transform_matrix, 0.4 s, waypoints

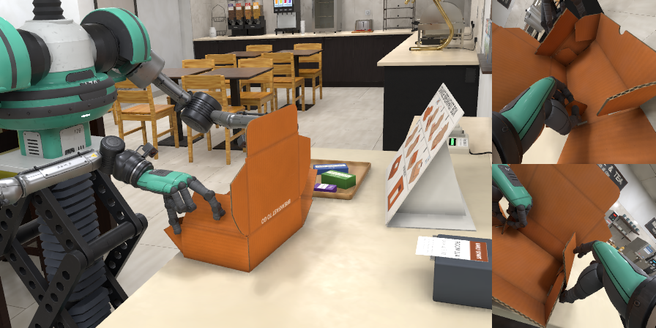R 408 -83 91, 43 3 -90, 90 4 43, 93, tips 14 -7 124, 24 102 125, 6 100 125, -10 40 66, -21 39 59. L 493 121 35, 16 -7 -98, -7 99 -9, 0, tips 19 -38 108, 19 -54 106, 6 -46 61, -10 -43 56, -22 -42 51. Base. Camera 943 -921 495, -43 86 -28, 90 43 -5
right matrix: -0.050 0.901 0.430 0.408 0.999 0.040 0.031 -0.083 0.010 0.431 -0.902 0.091; gripper: 0.093; thumb: 0.014 -0.007 0.124; index: 0.024 0.102 0.125; middle: 0.006 0.100 0.125; ring: -0.010 0.040 0.066; little: -0.021 0.039 0.059
left matrix: -0.984 -0.071 0.162 0.493 -0.084 0.994 -0.074 0.121 -0.155 -0.087 -0.984 0.035; gripper: 0.000; thumb: 0.019 -0.038 0.108; index: 0.019 -0.054 0.106; middle: 0.006 -0.046 0.061; ring: -0.010 -0.043 0.056; little: -0.022 -0.042 0.051
base: 0.000 0.000 0.000

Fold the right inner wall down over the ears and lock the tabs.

right matrix: -0.091 0.871 0.483 0.389 0.996 0.072 0.058 -0.089 0.015 0.486 -0.874 0.089; gripper: 0.096; thumb: 0.016 -0.012 0.124; index: 0.027 0.107 0.123; middle: 0.006 0.106 0.125
left matrix: -0.986 -0.065 0.154 0.491 -0.077 0.994 -0.076 0.121 -0.148 -0.087 -0.985 0.026; thumb: 0.020 -0.056 0.096; index: 0.022 -0.044 0.100; middle: 0.006 -0.045 0.063; ring: -0.011 -0.042 0.056
